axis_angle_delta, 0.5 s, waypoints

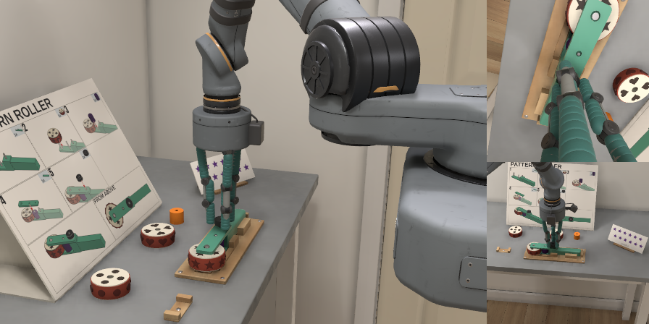R 467 -273 65, 0 0 -100, 45 89 0, 26. Camera 150 730 519, 25 -91 -32, -96 -27 1

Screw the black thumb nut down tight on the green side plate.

position: 0.0 0.0 0.0; rotation: 0.00 0.00 1.00 7.6; gripper: 4.1
